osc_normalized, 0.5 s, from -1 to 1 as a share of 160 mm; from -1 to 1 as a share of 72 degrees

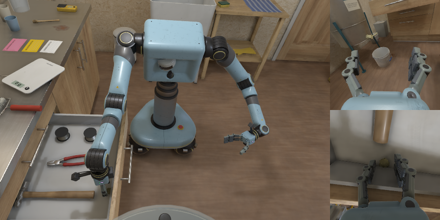R 722 -296 626, 1 1 -100, -98 -22 -1, 43. L 443 351 547, 47 -88 -7, -86 -43 -27, 104. Camera 1147 -126 1550, -69 8 -72, 3 100 8

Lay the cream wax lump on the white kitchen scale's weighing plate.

[0.003, 0.060, -0.117, 0.000, 0.000, 0.000, 0.17, 0.000, 0.000, 0.000, 0.000, 0.000, 0.000, -1.00]
